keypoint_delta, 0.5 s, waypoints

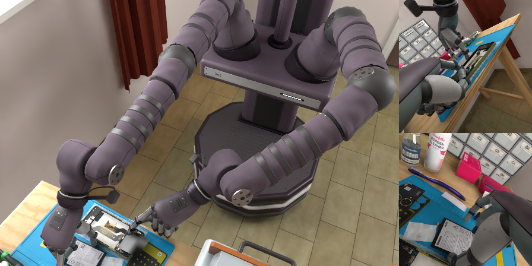R -276 817 293, 7 99 -13, -47 -9 -88, 43, tips 15 1 140, 15 82 140, 7 36 76, -9 33 67, -22 32 60. L -100 843 374, -31 94 -16, 83 35 43, 0, tips 34 -89 105, 30 -118 140, 5 -32 67, -8 -29 61, -21 -30 56. Camera 839, 0 77 63, 100 0 0

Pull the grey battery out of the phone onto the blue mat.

R501483501502501504498500496t500499500i500500500m500499504r500500503l500500502 L497489502503500501502501501t500500500i500502501m500500500l500500501
